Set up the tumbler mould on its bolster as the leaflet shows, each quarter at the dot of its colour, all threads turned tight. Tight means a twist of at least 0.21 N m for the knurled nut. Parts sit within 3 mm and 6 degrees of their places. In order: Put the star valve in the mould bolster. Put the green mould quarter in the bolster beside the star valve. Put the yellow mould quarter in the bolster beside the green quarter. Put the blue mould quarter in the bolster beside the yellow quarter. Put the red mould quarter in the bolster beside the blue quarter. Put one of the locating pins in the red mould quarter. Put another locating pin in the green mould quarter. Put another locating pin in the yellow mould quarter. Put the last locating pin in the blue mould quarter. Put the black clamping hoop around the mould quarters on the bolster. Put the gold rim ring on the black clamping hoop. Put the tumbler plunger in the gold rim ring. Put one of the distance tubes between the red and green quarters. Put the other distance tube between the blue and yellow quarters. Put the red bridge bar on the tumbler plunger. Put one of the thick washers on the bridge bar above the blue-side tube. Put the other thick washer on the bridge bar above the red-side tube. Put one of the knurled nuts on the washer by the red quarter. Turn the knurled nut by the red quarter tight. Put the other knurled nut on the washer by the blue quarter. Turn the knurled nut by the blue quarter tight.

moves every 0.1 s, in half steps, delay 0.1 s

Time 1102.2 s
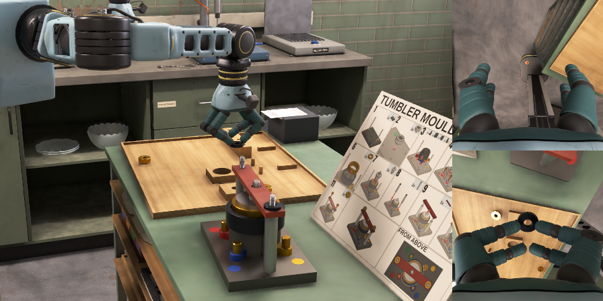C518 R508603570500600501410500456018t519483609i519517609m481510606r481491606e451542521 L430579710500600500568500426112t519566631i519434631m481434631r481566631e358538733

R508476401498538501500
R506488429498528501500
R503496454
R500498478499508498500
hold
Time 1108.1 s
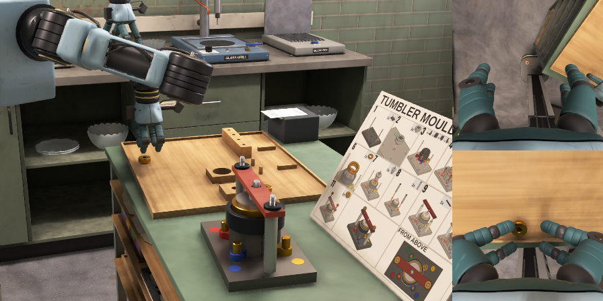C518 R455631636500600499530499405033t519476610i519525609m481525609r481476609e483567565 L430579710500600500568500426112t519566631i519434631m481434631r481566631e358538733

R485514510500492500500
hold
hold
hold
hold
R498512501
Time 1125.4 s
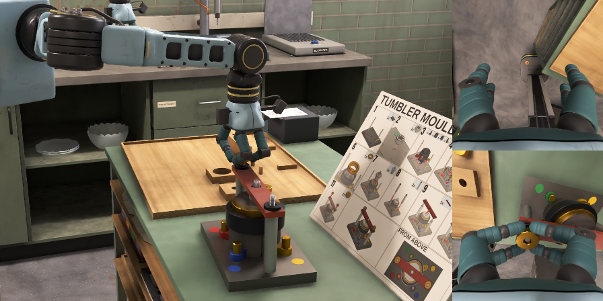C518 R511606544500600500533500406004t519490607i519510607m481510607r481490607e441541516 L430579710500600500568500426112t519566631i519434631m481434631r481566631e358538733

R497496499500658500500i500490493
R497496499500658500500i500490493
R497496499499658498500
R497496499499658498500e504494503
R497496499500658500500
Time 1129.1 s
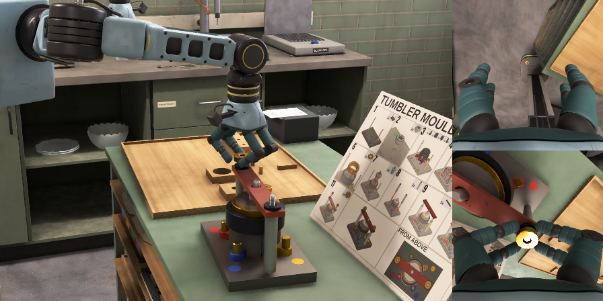C518 R511605544499600500419499559020t519482609i519518609m481518609r481482609e441537517 L430579710500600500568500426112t519566631i519434631m481434631r481566631e358538733

R496498502499334498500e499510498
R496498502500334500500
R496498500500336500500
R497498499500336500500e502508499
R497498499500336500500
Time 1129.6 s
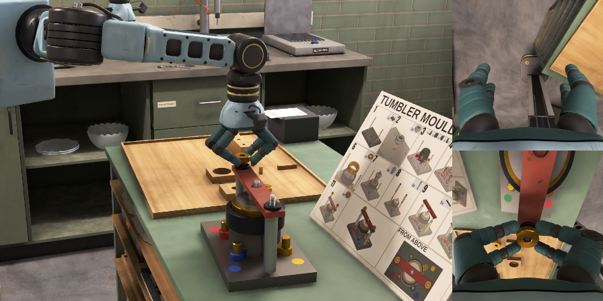C518 R511605544500600500412500453020t519482609i519518609m481518609r481482609e441539517 L430579710500600500568500426112t519566631i519434631m481434631r481566631e358538733

R497498499500336500500
R498498501500336500500e499510498
R496498502502336499500
R496498502502334499500
R496498500500334500500e499508498
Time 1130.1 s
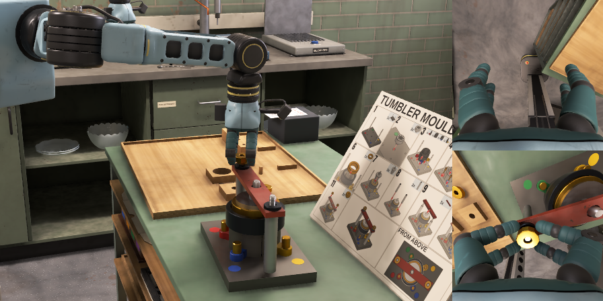C518 R511605544500600500503500400020t519482609i519518609m481518609r481482609e441540516 L430579710500600500568500426112t519566631i519434631m481434631r481566631e358538733

R497498499500336500500
R497498499500336500500
R497500499500336500500e502510499
R498498501500344500500
R498498501500384500500
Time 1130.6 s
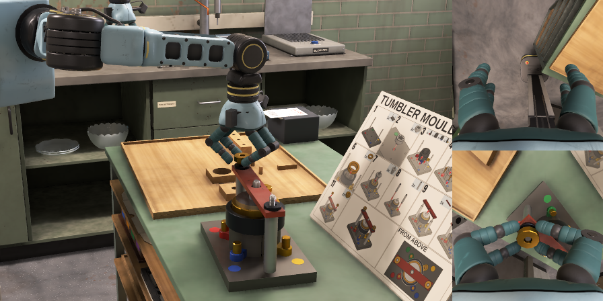C518 R511605544500600500591500458020t519482609i519518609m481518609r481482609e440541516 L430579710500600500568500426112t519566631i519434631m481434631r481566631e358538733

hold
hold
hold
hold
hold
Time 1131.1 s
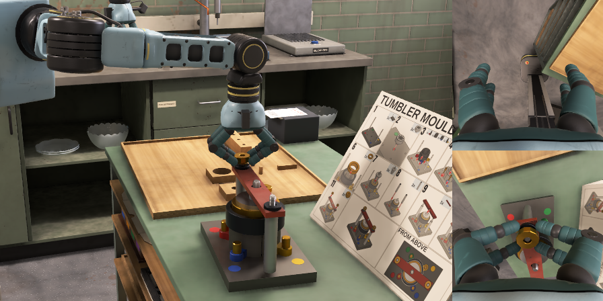C518 R511605544500600500600500508020t519482609i519518609m481518609r481482609e441542516 L430579710500600500568500426112t519566631i519434631m481434631r481566631e358538733

Rt500505500i500495500m500495500r500505500
R496498500500504500500
R496498500500512500500t500505500i500495500m500495500r500505500
R496498500500524500500t500505500i500495500m500495500r500505500
R496498500500542500500t500505500i500495500m500501500r500505500
R497498499500562500500t500501498i500498498m500498498r500502498
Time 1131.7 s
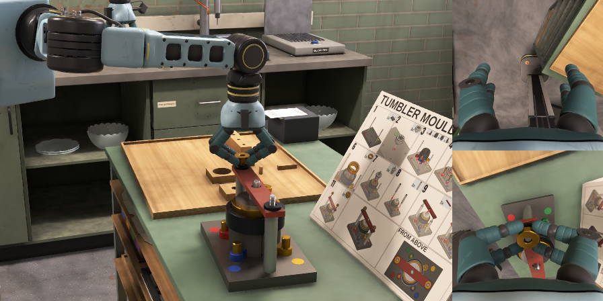C518 R511605544500600500600500503010t519488610i519513609m481513610r481487609e441542516 L430579710500600500568500426112t519566631i519434631m481434631r481566631e358538733

R497498499500596500500t500503496i500494495m500493494r500506495e500500500
R498500501499626498500t500505495i500492493m500489492r500508493
R498498501499646498500
R496496500499658498500t500505496i500492494m500491494r500508494e500500500
R496496500500662500500t500506496i500491494m500491494r500509494
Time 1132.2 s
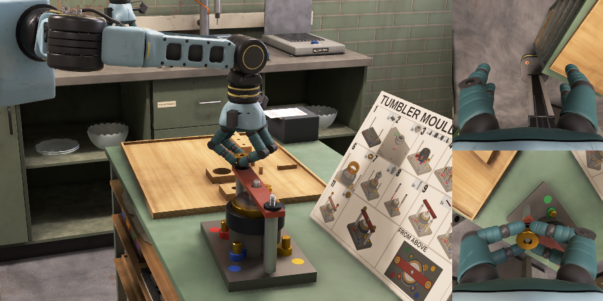C518 R511606544500600500582500442004t519490608i519510608m481511607r481489608e441541516 L430579710500600500568500426112t519566631i519434631m481434631r481566631e358538733

R496496500500664500500i500491493m500490493r500510493
R496496500500664500500
R496496500499664498500r500509493e501494502
R496496500499662498500
R496496500499662498500
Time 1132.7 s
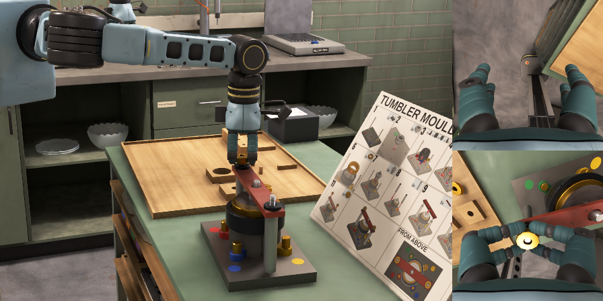C518 R512606544500600500485500401003t519490607i519510607m481510607r481490608e441540516 L430579710500600500568500426112t519566631i519434631m481434631r481566631e358538733

R496496500500664500500e503498501
R496496502500664500500
R496496502500664500500
R496496502500664500500e503498501
R496496502500664500500
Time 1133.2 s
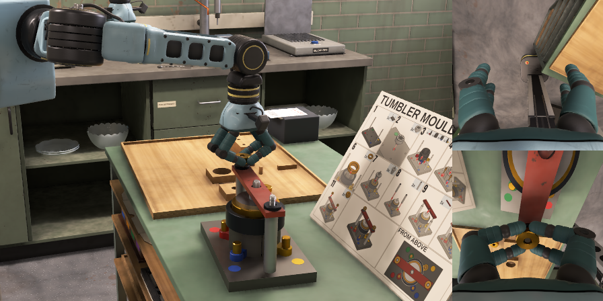C518 R512606544500600500405500468003t519490607i519510607m481510607r481490608e441539516 L430579710500600500568500426112t519566631i519434631m481434631r481566631e358538733

R496496502500664500500
R496496502500664500500
R496496502498664501500e504492503
R496496502498662501500
R496496502500662500500e503500501
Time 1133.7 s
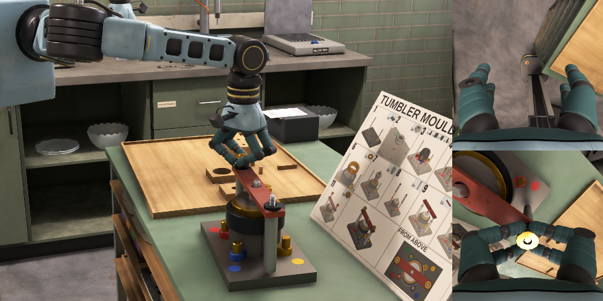C518 R511606544500600500429500571003t519490608i519510607m481510607r481490608e441537517 L430579710500600500568500426112t519566631i519434631m481434631r481566631e358538733

R496496502500664500500
R496496502500664500500
R496496500500664500500e504492503
R496496502500656500500
R496496502500614500500
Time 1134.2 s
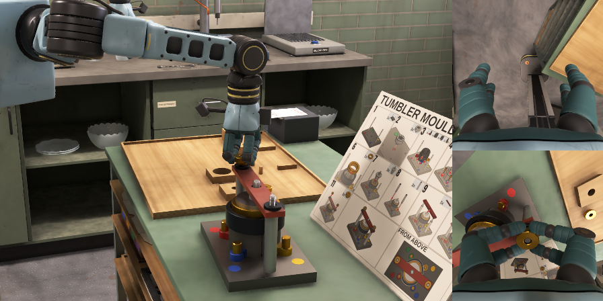C518 R511606544500600500531500595003t519490608i519510607m481510607r481490608e441536517 L430579710500600500568500426112t519566631i519434631m481434631r481566631e358538733

R496494500500566500500
hold
R496494502500510500500
hold
hold
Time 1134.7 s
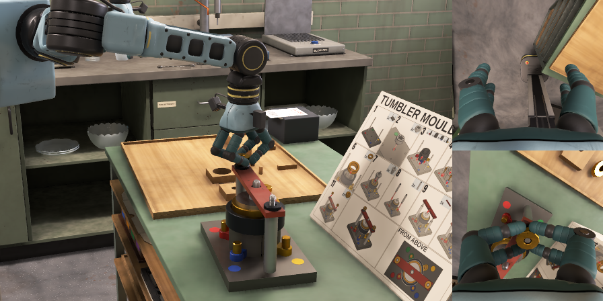C518 R511606544500600500573500569003t519490608i519510607m481510607r481490608e441535517 L430579710500600500568500426112t519566631i519434631m481434631r481566631e358538733

hold
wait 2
R496496500500498500500t500503498i500495497m500495497r500505497
R496496500499494498500t500500499i500501500m500501500r500501500
R496496500499476498500t500498500i500502500m500502500r500498500
R496496502500452500500t500496500i500504500m500504500r500496500
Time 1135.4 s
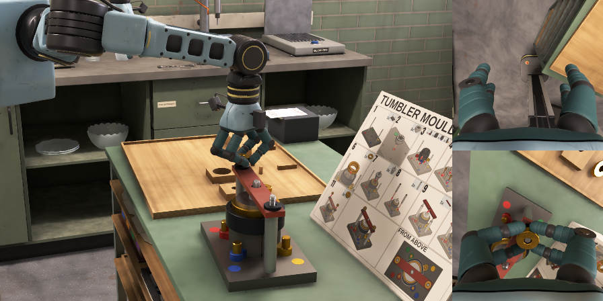C518 R511606544500600500572500569006t519489608i519511608m481512608r481489608e441535517 L430579710500600500568500426112t519566631i519434631m481434631r481566631e358538733

R496496502500412500500t500494500i500505499m500505499r500494499e502510499
R496496502500378500500t500493501i500506500m500506500r500494500
R497498499500352500500t500494501m500506501r500495500
R497498499500342500500t500498501i500502501m500502501e501512497
R497500499500338500500m500500501r500500501
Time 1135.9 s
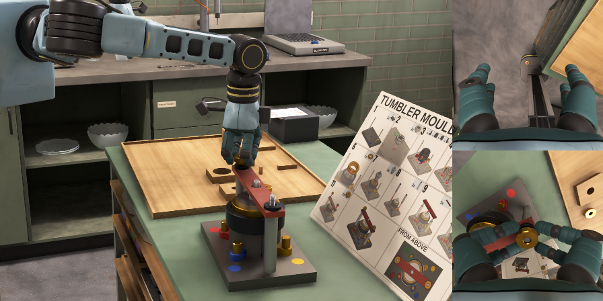C518 R511606544500600500512500599020t519481609i519518608m481518608r481482609e441536517 L430579710500600500568500426112t519566631i519434631m481434631r481566631e358538733

R497500499500336500500t500501500
R497498499499336498500e499508498
R497498499499334498500
R496498502499336498500e499510498
R496498502500336500500
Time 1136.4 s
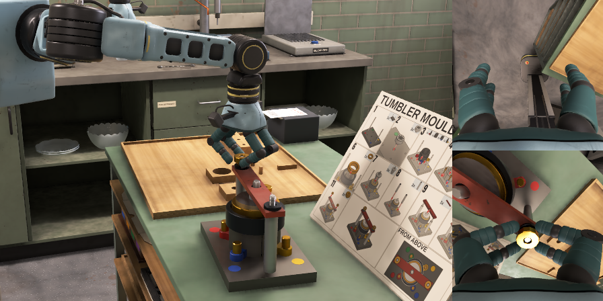C518 R511606544500600500416500555020t519482609i519518609m481518609r481482609e441537517 L430579710500600500568500426112t519566631i519434631m481434631r481566631e358538733

R496498502500336500500e502510499
R497498499500336500500
R497498499500336500500e499508498
R497498499500336500500
R497498499500334500500e499508498
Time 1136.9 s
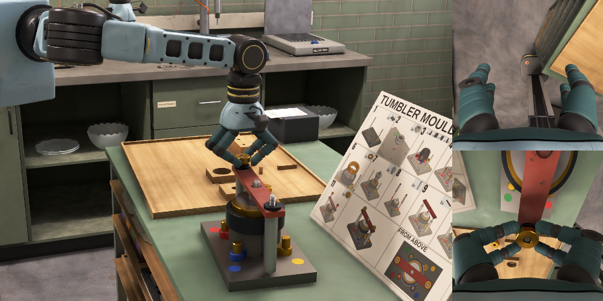C518 R511606544500600500414500450020t519482609i519518609m481518609r481482609e441539516 L430579710500600500568500426112t519566631i519434631m481434631r481566631e358538733

R496498502500334500500
R496498502502334499500e499510498
R496498502502336499500
R497498499502336499500
R497498499500336500500e499508498
